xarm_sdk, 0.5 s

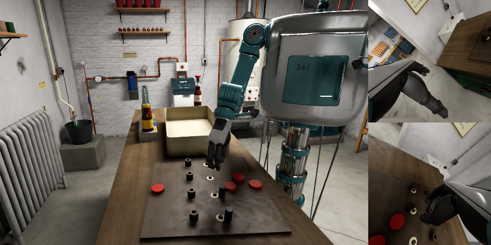R 506 -279 118, -1 0 -100, 98 -19 -1, 30, tips 15 24 124, 24 69 126, 6 69 125. L 436 130 260, 0 0 -100, -100 0 0, 96, tips 15 12 123, 21 -106 124, 4 -106 125. Base. Camera 1066 -166 453, -87 -35 -34, -37 93 -1
right.set_servo_cartesian([506.3, -279.1, 117.6, -179.7, 0.2, 79.1])
right.set_gripper_position(264)
right.move_thumb(15.3, 24.5, 124.4)
right.move_index(23.6, 69.4, 125.7)
right.move_middle(6.1, 69.3, 125.5)
left.set_servo_cartesian([436.4, 129.6, 260.0, -180.0, 0.1, -90.0])
left.set_gripper_position(850)
left.move_thumb(15.2, 12.0, 123.1)
left.move_index(21.2, -105.7, 124.2)
left.move_middle(4.1, -106.2, 125.3)
base.move(0.0, 0.0, 0.0)

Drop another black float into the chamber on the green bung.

right.set_servo_cartesian([525.3, -259.3, 82.0, -179.9, -0.2, 80.9])
right.move_thumb(14.5, 24.7, 124.4)
right.move_middle(6.0, 70.0, 125.4)
left.set_servo_cartesian([436.4, 129.3, 260.0, -180.0, 0.0, -90.0])
base.move(0.0, 0.1, 0.0)
